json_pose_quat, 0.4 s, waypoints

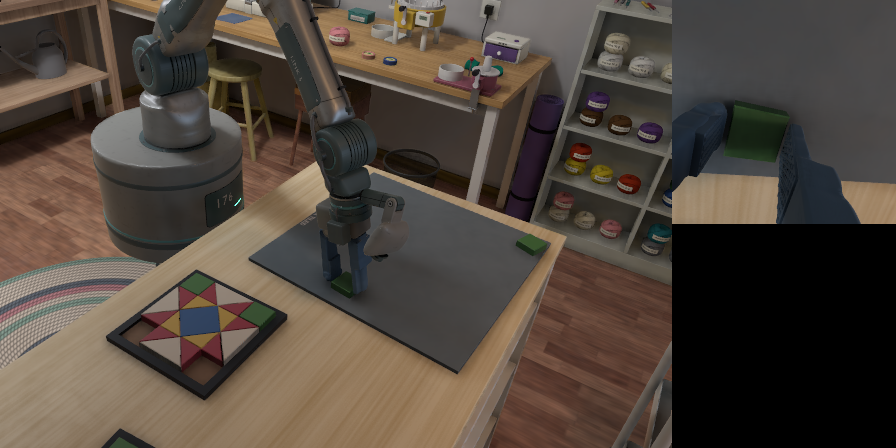R 603 -223 32, 20 -5 -98, 95 -22 21, 47. Base. Camera 874 -935 676, -34 75 -57, 89 45 6
{"arm": {"position": [0.603, -0.223, 0.032], "rotation": [0.081, 0.778, 0.620, 0.065], "gripper": 0.047}, "base": [0.000, 0.000, 0.000]}

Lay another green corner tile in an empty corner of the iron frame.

{"arm": {"position": [0.603, -0.223, 0.031], "rotation": [0.081, 0.775, 0.623, 0.066], "gripper": 0.038}}
